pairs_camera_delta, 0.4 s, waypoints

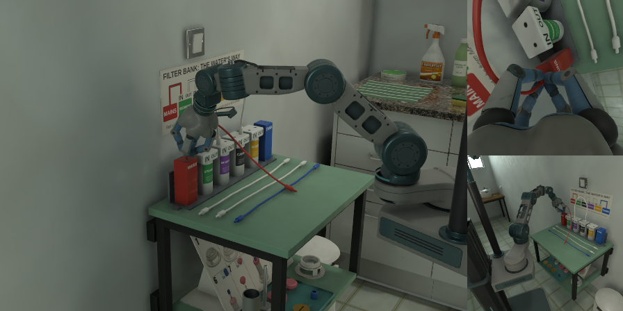R -127 -17 1647, -29 67 69, -34 60 -73, 6, tips 0 -16 156, 8 0 155, 0 9 156, -18 0 157. Camera 719, 1 -94 -34

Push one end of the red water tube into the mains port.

position x=+0 y=+7 z=+2 rotation rx=-0.1 ry=+0.0 rz=-0.3 grip=-6 thumb thumb_x=+0 thumb_y=+24 thumb_z=-15 index index_x=-33 index_y=+0 index_z=-28 middle middle_x=+0 middle_y=-35 middle_z=-29 ring ring_x=+39 ring_y=+0 ring_z=-29
